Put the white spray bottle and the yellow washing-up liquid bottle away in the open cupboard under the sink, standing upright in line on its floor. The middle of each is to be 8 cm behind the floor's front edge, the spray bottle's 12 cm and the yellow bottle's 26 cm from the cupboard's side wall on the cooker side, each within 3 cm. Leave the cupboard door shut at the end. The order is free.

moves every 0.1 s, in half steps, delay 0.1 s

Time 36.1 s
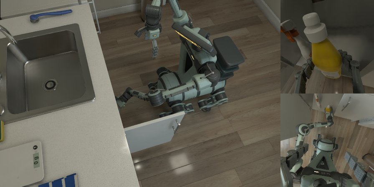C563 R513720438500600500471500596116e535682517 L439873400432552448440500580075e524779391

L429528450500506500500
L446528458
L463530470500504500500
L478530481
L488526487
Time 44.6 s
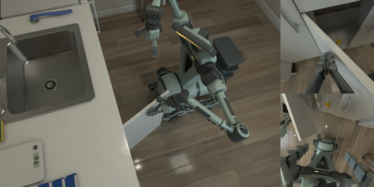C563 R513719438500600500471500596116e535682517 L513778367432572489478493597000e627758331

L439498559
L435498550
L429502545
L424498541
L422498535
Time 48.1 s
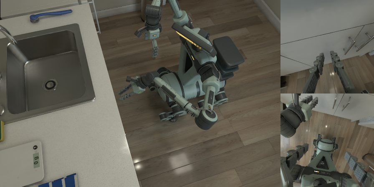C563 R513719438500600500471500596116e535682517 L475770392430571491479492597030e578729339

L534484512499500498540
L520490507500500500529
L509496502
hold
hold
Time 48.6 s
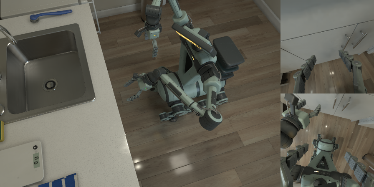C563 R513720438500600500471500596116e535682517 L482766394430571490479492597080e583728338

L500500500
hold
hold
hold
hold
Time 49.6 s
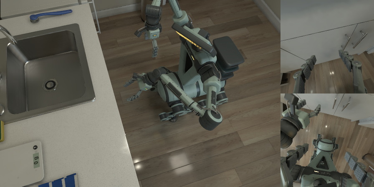C563 R513719438500600500471500596116e535682517 L482766394430571490479492597080e583728338

hold
hold
hold
hold
hold
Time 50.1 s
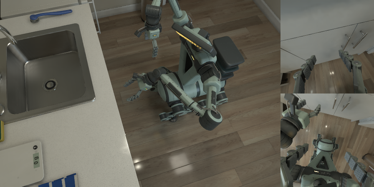C563 R513719438500600500471500596116e535682517 L482766394430571490479492597080e583728338

done
